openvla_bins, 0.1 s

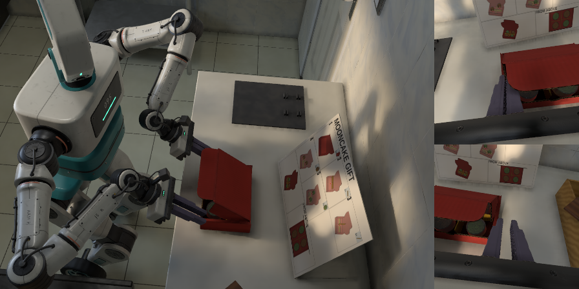R -47 208 1257, 74 45 50, -6 79 -61, 16. L -3 44 1421, 74 45 49, -7 78 -62, 2. Base. Camera 1256, 4 -61 -79

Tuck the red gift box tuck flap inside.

132 125 121 122 113 121 112 128 128 128 128 128 128 1 128 128 128
